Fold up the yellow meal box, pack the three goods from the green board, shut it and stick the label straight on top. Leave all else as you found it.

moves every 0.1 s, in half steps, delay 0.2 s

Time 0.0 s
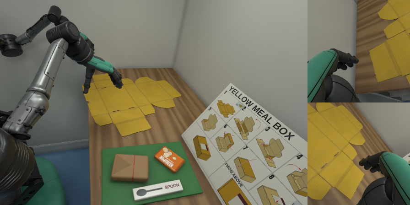C535 R463584388500600500579500562096t515488623i521606624m504606625r487607622l472604602e443565292 L411596489500600500421500438096t515512623i521394624m504394625r487393622l472396602e321595481

hold
B503498494
B509491480
B517482462
B523475448
B527472439
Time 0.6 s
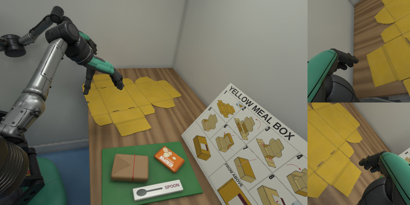C535 R466583384501600500581499558096t515488623i521606624m504606625r487607622l472604602e443565290 L418596487501600500419501441096t515512623i521394624m504394625r487393622l472396602e326595481

B527472439
B524475446
B518482460
B510491478
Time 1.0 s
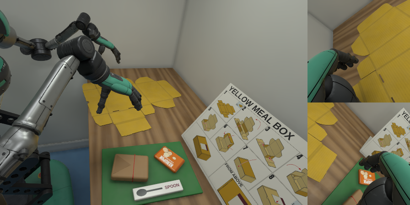C535 R485584356500600500591500542096t515488623i521606624m504606625r487607622l472604602e443565267 L458596466500600500410500457096t515512623i521394624m504394625r487393622l472396602e367595478

hold
hold
hold
hold
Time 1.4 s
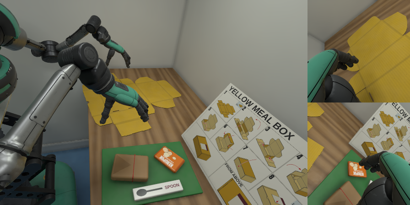C535 R487584350500600500592499539096t515488623i521606624m504606625r487607622l472604602e442565263 L464596461500600500408500461096t515512623i521394624m504394625r487393622l472396602e375595476

hold
hold
hold
hold
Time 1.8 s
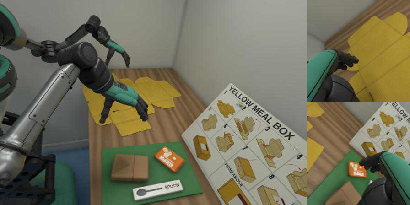C535 R487584350500600500592500539096t515488623i521606624m504606625r487607622l472604602e442565263 L464596461500600500408500461096t515512623i521394624m504394625r487393622l472396602e375595476

E507511
E520532
E533553
E536557
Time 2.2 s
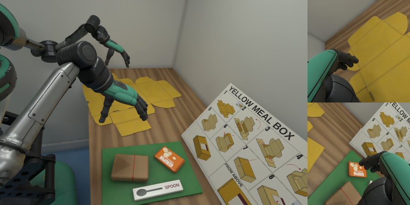C535 R487584350500600500592500539096t515488623i521606624m504606625r487607622l472604602e442565263 L464596461500600500408500461096t515512623i521394624m504394625r487393622l472396602e375595476

E526541
hold
hold
hold
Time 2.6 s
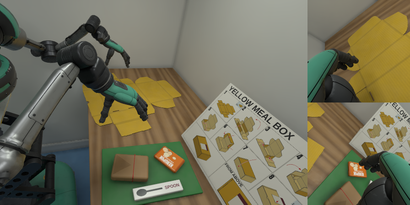C535 R487584350500600500592500539096t515488623i521606624m504606625r487607622l472604602e442565263 L464596461500600500408500461096t515512623i521394624m504394625r487393622l472396602e375595476

hold
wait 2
R520516534504500495500 L513510519500502494500
R540530570507502492500 L527522539501504490500
R550538589508502490500 L534530549500504487500
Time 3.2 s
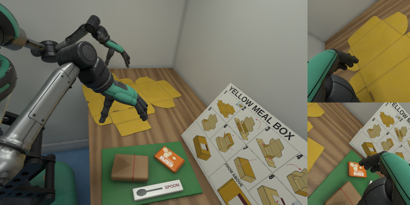C535 R488584350501600501592499539096t515488623i521606624m504606625r487607622l472604602e444567265 L464596461501600500408501461096t515512623i521394624m504394625r487393622l472396602e374595476

R552538589508502488500 L536528550501502485500
R550540589508502488500 L533526547501502485500
R548538588511502487500 L531526546501504485500
R549538586511502487500 L533526547501504484500
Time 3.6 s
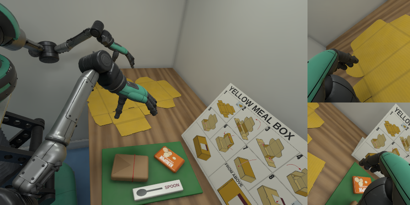C535 R498592368507600506592491537096t515488623i521606624m504606625r487607622l472604602e453580281 L472602471510600500407509463096t515512623i521394624m504394625r487393622l472396602e370596476

R549538586509502486500 L533528547501504484500
R550540589509502486500 L533526547501504485500
R550540589511502487500e509532575 L533526547501504485500
R549538586510502489500e504530575 L533526547501504485500
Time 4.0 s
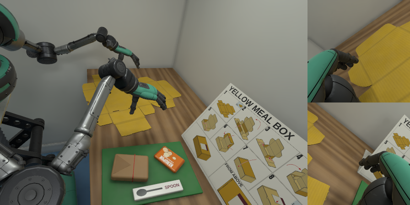C535 R508599384515598511592482535096t515488623i521606624m504606625r487607622l472604602e457585292 L478606480519598500408518466096t515512623i521394624m504394625r487393622l472396602e369597476

R547540586508502488500e504522575 L531528546501504485500
R548540588509502486500e516494566 L533528547501502484500
R548542590511502487500e531458559 L532528549501502484500
R548540588511502487500e536432561 L532526549501504485500
